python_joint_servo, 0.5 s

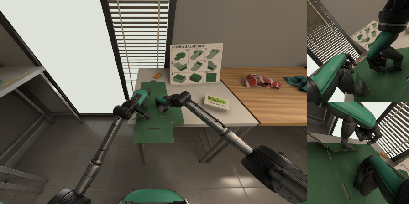R joints 40 27 -46 94 36 -55 10, 559 -42 858, 13 8 -99, 81 56 15, 0, tips 18 36 104, 18 58 108, 6 44 74, -10 40 67, -22 39 60. L joints 15 6 -20 103 14 -35 -4, 583 34 918, 57 -25 -78, -71 33 -62, 32, tips 16 -14 108, 16 -79 108, 6 -43 75, -10 -40 66, -22 -39 60. Torso joints 282. Base. Head 0 39. Camera 118 1 1341, 72 0 -69, 0 -100 0
right.servo_j([0.705, 0.479, -0.804, 1.638, 0.633, -0.965, 0.171])
right.gripper.move(0.000)
right.move_thumb(0.018, 0.036, 0.104)
right.move_index(0.018, 0.058, 0.108)
right.move_middle(0.006, 0.044, 0.074)
right.move_ring(-0.010, 0.040, 0.067)
right.move_little(-0.022, 0.039, 0.060)
left.servo_j([0.253, 0.112, -0.342, 1.805, 0.237, -0.611, -0.073])
left.gripper.move(0.032)
left.move_thumb(0.016, -0.014, 0.108)
left.move_index(0.016, -0.079, 0.108)
left.move_middle(0.006, -0.043, 0.075)
left.move_ring(-0.010, -0.040, 0.066)
left.move_little(-0.022, -0.039, 0.060)
torso.move(0.282)
base.move(0.000, 0.000, 0.000)
head.move(-0.002, 0.680)

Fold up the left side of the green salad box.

right.servo_j([0.690, 0.470, -0.814, 1.611, 0.622, -0.933, 0.168])
right.gripper.move(0.004)
right.move_thumb(0.021, 0.031, 0.110)
right.move_index(0.019, 0.059, 0.108)
right.move_middle(0.006, 0.044, 0.075)
right.move_little(-0.021, 0.040, 0.060)
left.servo_j([0.262, 0.139, -0.393, 1.746, 0.185, -0.543, 0.017])
left.gripper.move(0.035)
left.move_thumb(0.022, -0.010, 0.107)
left.move_middle(0.006, -0.044, 0.074)
left.move_little(-0.021, -0.039, 0.060)
torso.move(0.281)
